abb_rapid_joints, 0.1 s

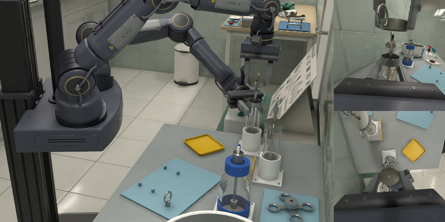R joints -13 48 -5 56 -16 80 -58, 607 -159 1043, 0 0 -100, -94 33 0, 51. L joints 5 83 29 62 61 48 44, 608 -167 944, 12 -99 0, -99 -12 0, 43. Torso joints 535. Base. Camera 275 -1352 1486, 4 91 -41, 100 -4 1
T_ROB_R: MoveAbsJ [-12.9,47.5,-5.0,55.8,-16.1,80.4,-58.1], vmax, fine, tool0;
T_ROB_R: g_MoveTo 51.4;
T_ROB_L: MoveAbsJ [5.0,83.1,29.1,62.1,61.2,48.3,44.0], vmax, fine, tool0;
T_ROB_L: g_MoveTo 43.2;
Set_torso [534.6];
Set_base [0.0,0.0,0.0];

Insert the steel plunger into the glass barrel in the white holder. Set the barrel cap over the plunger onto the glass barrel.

T_ROB_R: MoveAbsJ [-12.5,48.0,-5.0,57.0,-16.1,78.6,-58.0], vmax, fine, tool0;
T_ROB_R: g_MoveTo 33.0;
T_ROB_L: g_MoveTo 30.5;
Set_base [-0.1,0.0,0.0];
